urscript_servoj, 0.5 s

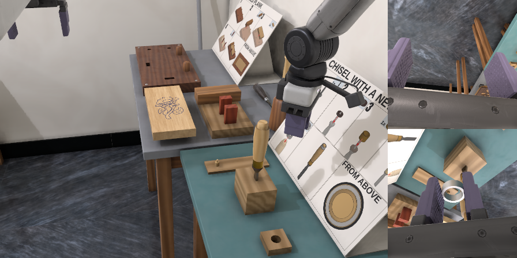R joints -19 93 -39 103 73 -33 -28, 231 -575 221, 0 0 -100, -77 64 0, 27. L joints 60 6 -75 95 61 -103 82, 443 -71 387, 0 0 -100, 0 -100 0, 94. Torso joints 625. Camera -376 -237 623, 83 -17 -53, -19 -98 0
servoj([-0.3359, 1.6156, -0.6840, 1.8023, 1.2812, -0.5777, -0.4911]) # right
rq_move(182) # right
servoj([1.0539, 0.1041, -1.3102, 1.6580, 1.0638, -1.7892, 1.4289]) # left
rq_move(0) # left
set_torso([0.625])

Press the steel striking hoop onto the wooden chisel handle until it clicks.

servoj([-0.2800, 1.6086, -0.6173, 1.9705, 1.1660, -0.7475, -0.3019]) # right
rq_move(254) # right
servoj([1.0542, 0.1032, -1.3101, 1.6571, 1.0638, -1.7891, 1.4289]) # left
